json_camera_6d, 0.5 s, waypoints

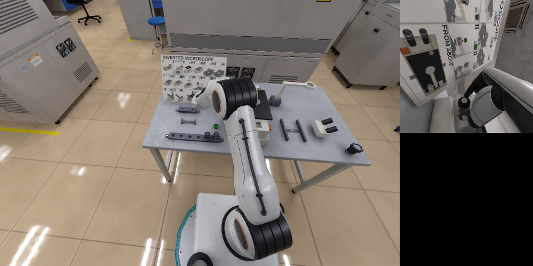R 223 -271 957, 84 13 53, 8 -99 12, 18, tips 21 40 176, 22 94 178, 9 64 89, -14 61 79, -31 60 72. Base. Camera 1435, 0 -60 -80
{"arm": {"position": [0.223, -0.271, 0.957], "rotation": [-0.537, 0.057, 0.841, 0.077, -0.990, 0.117], "gripper": 0.018, "thumb": [0.021, 0.040, 0.176], "index": [0.022, 0.094, 0.178], "middle": [0.009, 0.064, 0.089], "ring": [-0.014, 0.061, 0.079], "little": [-0.031, 0.060, 0.072]}, "base": [0.000, 0.000, 0.000]}

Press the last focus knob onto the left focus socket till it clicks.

{"arm": {"position": [0.227, -0.270, 0.956], "rotation": [-0.537, 0.055, 0.842, 0.077, -0.990, 0.114], "gripper": 0.002, "thumb": [0.023, 0.074, 0.165], "index": [0.027, 0.062, 0.166], "middle": [0.009, 0.064, 0.089], "ring": [-0.014, 0.062, 0.079], "little": [-0.031, 0.060, 0.072]}, "base": [0.000, 0.000, 0.000]}
